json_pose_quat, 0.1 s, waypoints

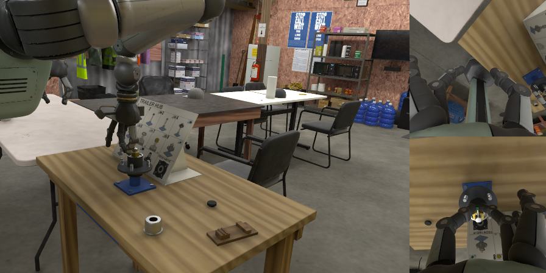R 419 -67 138, 0 1 -100, 29 96 1, 3, tips 0 -12 144, 23 78 145, 0 9 146, -23 77 145. L 453 321 235, -1 0 -100, 41 -91 0, 47, tips 0 33 145, 23 -102 129, 0 -32 147, -23 -102 129. Base. Camera -287 -749 459, 84 48 -27, 51 -86 6
{"right": {"position": [0.419, -0.067, 0.138], "rotation": [0.002, -0.144, -0.990, -0.003], "gripper": 0.003, "thumb": [0.000, -0.012, 0.144], "index": [0.023, 0.078, 0.145], "middle": [0.000, 0.009, 0.146], "ring": [-0.023, 0.077, 0.145]}, "left": {"position": [0.453, 0.321, 0.235], "rotation": [0.001, -0.978, -0.211, 0.006], "gripper": 0.047, "thumb": [0.000, 0.033, 0.145], "index": [0.023, -0.102, 0.129], "middle": [0.000, -0.032, 0.147], "ring": [-0.023, -0.102, 0.129]}, "base": [0.000, 0.000, 0.000]}

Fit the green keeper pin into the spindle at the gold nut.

{"right": {"position": [0.430, -0.070, 0.139], "rotation": [0.006, -0.149, -0.989, -0.002], "gripper": 0.000, "thumb": [0.000, 0.000, 0.139], "index": [0.023, 0.079, 0.144], "middle": [0.000, -0.009, 0.137], "ring": [-0.023, 0.078, 0.145]}, "left": {"rotation": [0.002, -0.978, -0.207, 0.006], "gripper": 0.049, "thumb": [0.000, 0.034, 0.145]}}
